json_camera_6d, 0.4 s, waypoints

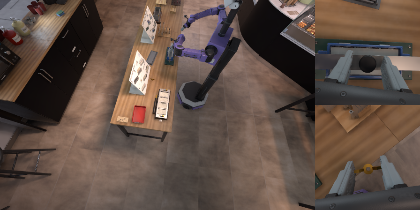R 350 -1053 1813, -41 10 90, 60 -72 35, 49. L 178 -726 1707, -48 25 84, 27 -87 41, 55. Base. Camera 1367, 4 -42 -91
{"right": {"position": [0.350, -1.053, 1.813], "rotation": [-0.685, -0.688, -0.240, 0.599, -0.719, 0.352], "gripper": 0.049}, "left": {"position": [0.178, -0.726, 1.707], "rotation": [-0.833, -0.423, -0.357, 0.267, -0.872, 0.410], "gripper": 0.055}, "base": [0.000, 0.000, 0.000]}

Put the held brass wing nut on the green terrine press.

{"right": {"position": [0.350, -1.053, 1.813], "rotation": [-0.685, -0.688, -0.240, 0.599, -0.719, 0.353], "gripper": 0.039}, "left": {"position": [0.190, -0.730, 1.642], "rotation": [-0.859, -0.336, -0.387, 0.181, -0.906, 0.383], "gripper": 0.068}, "base": [0.000, 0.000, 0.000]}
